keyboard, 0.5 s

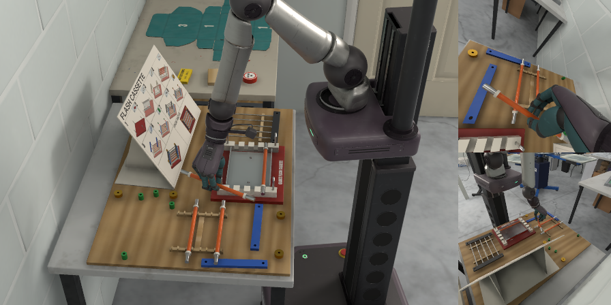R -55 1227 1369, 10 98 19, -48 21 -85, 7, tips 15 36 124, 24 57 125, 6 58 125, -10 42 56, -22 41 51. Base. Camera 1345, -1 63 78, 100 1 0

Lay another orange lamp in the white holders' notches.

> d9 r9 w29 i4 q20 l1 x7
